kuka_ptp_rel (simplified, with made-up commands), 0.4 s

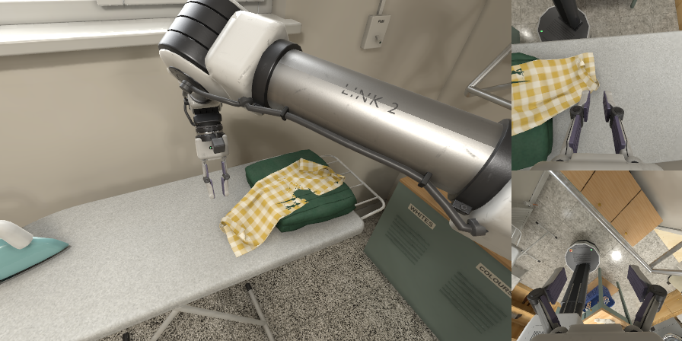R joints 154 0 88 0 -66 0, 564 -247 1330, 0 0 -100, 0 -100 0, 96. L joints 131 74 68 -50 -79 8, 299 688 988, -38 -30 -87, -61 79 0, 22. Torso joints 809. Camera -124 451 1461, 72 24 -64, 35 -94 4

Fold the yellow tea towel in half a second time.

L: PTP_REL {A1 -2.68, A2 -0.09, A3 8.09, A4 -8.00, A5 8.98, A6 -4.87}
